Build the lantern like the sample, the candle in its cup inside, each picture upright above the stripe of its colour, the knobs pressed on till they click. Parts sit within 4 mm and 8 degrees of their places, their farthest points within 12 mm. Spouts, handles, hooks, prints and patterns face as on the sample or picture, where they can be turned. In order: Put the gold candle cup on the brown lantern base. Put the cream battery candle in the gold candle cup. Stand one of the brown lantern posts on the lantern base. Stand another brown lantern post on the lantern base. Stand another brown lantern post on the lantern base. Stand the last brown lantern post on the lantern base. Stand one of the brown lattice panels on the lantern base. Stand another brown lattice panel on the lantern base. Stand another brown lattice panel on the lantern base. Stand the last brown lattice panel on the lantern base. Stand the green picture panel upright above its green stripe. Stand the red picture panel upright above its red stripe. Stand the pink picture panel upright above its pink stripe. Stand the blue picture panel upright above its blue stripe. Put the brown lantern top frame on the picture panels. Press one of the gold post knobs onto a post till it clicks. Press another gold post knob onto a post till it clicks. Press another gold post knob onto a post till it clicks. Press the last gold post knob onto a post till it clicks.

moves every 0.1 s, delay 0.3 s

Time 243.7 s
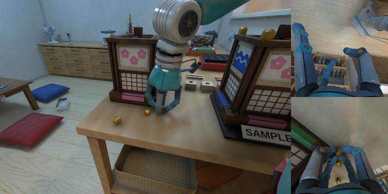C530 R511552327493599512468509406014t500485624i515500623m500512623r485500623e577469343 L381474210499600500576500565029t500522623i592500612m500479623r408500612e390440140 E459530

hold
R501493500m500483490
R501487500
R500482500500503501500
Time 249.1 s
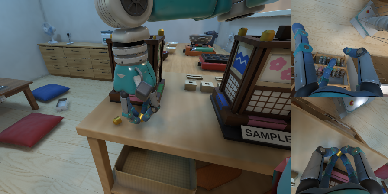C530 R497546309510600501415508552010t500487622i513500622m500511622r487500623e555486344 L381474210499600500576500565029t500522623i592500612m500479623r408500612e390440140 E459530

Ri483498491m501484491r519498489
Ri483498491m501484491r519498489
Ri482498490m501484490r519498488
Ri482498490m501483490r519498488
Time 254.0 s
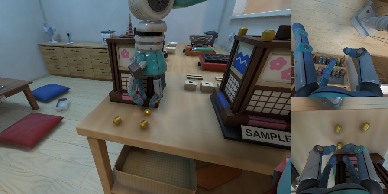C530 R501544323499600500451500587027t500480623i520500623m500521623r480500623e569470345 L381474210499600500576500565029t500522623i592500612m500479623r408500612e390440140 E459530

R500514499
R501508500t500504500i496500500m500497500r504500500
R501503500t500505500i495500500m500496500r505500500
Rt500505500
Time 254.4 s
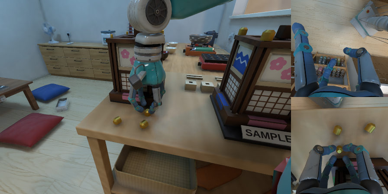C530 R501550323500600499451500587027t500480623i520500623m500521623r480500623e568474345 L381474210499600500576500565029t500522623i592500612m500479623r408500612e390440140 E459530

Rt500505500i495500500m500496500r505500500
R500499499t500505500i495500500m500496500r505500500
Rt500505500i495500500m500496501r505500500
Rt500501499i498500499m500499500r502500499
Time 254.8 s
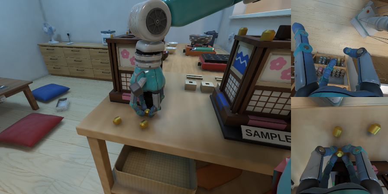C530 R501552323500600499451500587020t500484623i516500623m500518623r484500623e567476345 L381474210499600500576500565029t500522623i592500612m500479623r408500612e390440140 E459530

Rt500507496i490500494m500491495r510500494 L501499500
Rt500512492i482500489m500482489r518500489 L504501503500498499500
R500498500t500516490i477500485m500478486r523500485 L508503507500496498500
R500493500i478500486r522500486 L514507513500492496500
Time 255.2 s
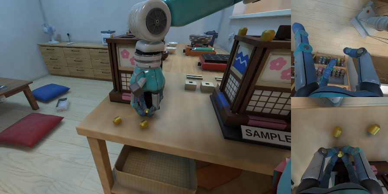C530 R501552323500600500451500587015t500487624i514500624m500516624r486500624e567476345 L381474210499600500576500565029t500522623i592500612m500479623r408500612e390440140 E459530

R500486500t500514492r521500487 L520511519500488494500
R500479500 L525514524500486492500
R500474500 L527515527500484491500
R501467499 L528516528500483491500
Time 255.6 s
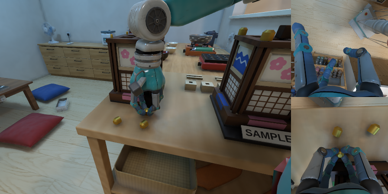C530 R501551323500600499451500587012t500489622i513500622m500515622r488500622e567475345 L384476213503600500571498570029t500522623i592500612m500479623r408500612e389439143 E459530

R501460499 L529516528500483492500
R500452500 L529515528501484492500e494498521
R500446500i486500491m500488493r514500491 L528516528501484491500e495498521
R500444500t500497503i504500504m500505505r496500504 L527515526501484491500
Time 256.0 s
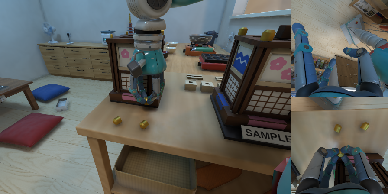C530 R501541323500600500451500587011t500490622i513500622m500515622r489500622e569469345 L396483225515599502552490585029t500522623i592500612m500479623r408500612e385439152 E459530

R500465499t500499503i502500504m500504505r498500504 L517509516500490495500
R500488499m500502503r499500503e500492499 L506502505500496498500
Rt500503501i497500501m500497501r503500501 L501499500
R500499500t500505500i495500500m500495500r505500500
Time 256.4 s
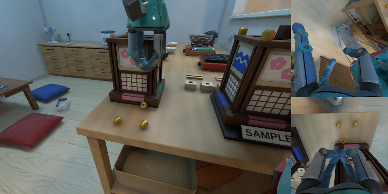C530 R501518323500600500450500587001t500493621i507500620m500508620r493500620e571458343 L409490237527596508528484595029t500522623i592500612m500479623r408500612e383438161 E459530

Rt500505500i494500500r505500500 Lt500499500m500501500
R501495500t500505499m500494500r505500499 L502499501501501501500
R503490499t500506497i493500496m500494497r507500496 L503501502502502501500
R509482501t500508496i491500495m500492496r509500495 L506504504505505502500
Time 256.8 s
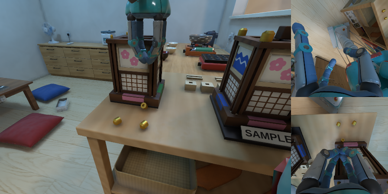C530 R501516323500600499451500587003t500492624i508500624m500509623r492500624e571456343 L410492239528596509524484596029t500522623i592500612m500479623r408500612e382439163 E459530

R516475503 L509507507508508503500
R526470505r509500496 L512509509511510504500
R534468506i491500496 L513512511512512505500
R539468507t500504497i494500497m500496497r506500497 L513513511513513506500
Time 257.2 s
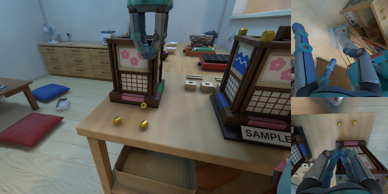C530 R503512323500600500451500587001t500494625i507500624m500508624r493500624e574454342 L411493240527596511528481594027t500521623i592500612m500480623r408500612e382439163 E459530

R540470508t500495498i504500498m500504498r496500498 L514512512513512506500
R537473508t500488499i512500499m500511500r488500499 L514512511512512505500
R533478507t500487499i513500499m500512500r486500499 L513513511512513505500
R523488505r489500500 L513513512513512505500
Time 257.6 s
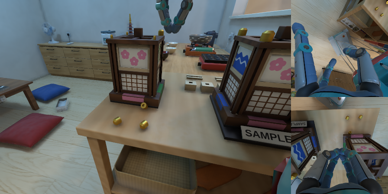C530 R516499326499600500450500587001t500494625i507500625m500508624r493500625e589448336 L417498245523594523546468583027t500521623i592500612m500480623r408500612e381441164 E459530

R513498503 L513513512513512505500
R506502501 L513513512513512506500
L513513512513512506500e497506509
L513513511512513505500
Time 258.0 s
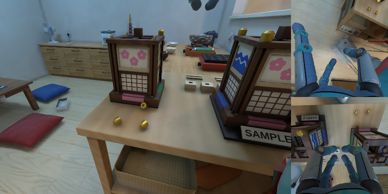C530 R530490330499600500450500587023t500481623i518500623m500518623r482500623e603445326 L422504251522590537563458566027t500521623i592500612m500480623r408500612e380444167 E459530

L513512511512513505500
L512513512513512505500
L513513512513512505500
L513513512512512506500
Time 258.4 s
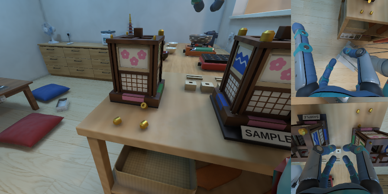C530 R531491330500600500450500587027t500480623i520500623m500520623r480500623e604445325 L428510257523584549577454543027t500521623i592500612m500480623r408500612e378447171 E459530

L513513512513512506500
L512513512513512505500
L512512512513513505500
L513512513513513506500
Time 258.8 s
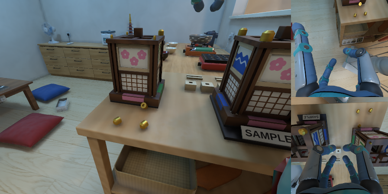C530 R531491330500600500450500587027t500480623i520500623m500520623r480500623e604445325 L434516262527576560587454519027t500521623i592500612m500480623r408500612e376455176 E459530

L513513513512512506500
L513513512512512505500
L513512512513513505500
L513512513513513505500e502529507
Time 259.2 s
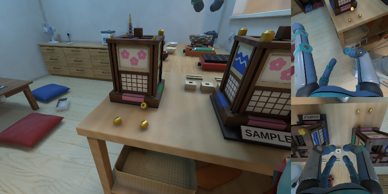C530 R531491330500600500450500587027t500480623i520500623m500520623r480500623e604445325 L440522268533565568591460493027t500521623i592500612m500480623r408500612e375465181 E459530

L513513513512512506500e503534505
L513512512512512506500e505533505
L513511513512513505500e506530506
L513511513512513505500e507526508
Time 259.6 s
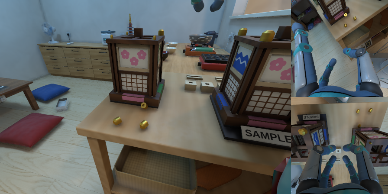C530 R531491330500600500450500587027t500480623i520500623m500520623r480500623e604445325 L446527274542555572591471469027t500521623i592500612m500480623r408500612e375477185 E459530

L513512514513512505500e507521510
L513511515512512505500e508517514
L515512515510511505500
L519514520507507503500
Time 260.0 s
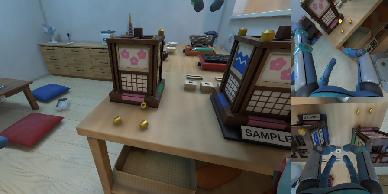C530 R531491330500600500450500587027t500480623i520500623m500520623r480500623e604445325 L452533279552545572584486448027t500521623i592500612m500480623r408500612e378490188 E459530

L524517525e519528526
L527519528e523531528
L527518529e525526529
L526516530
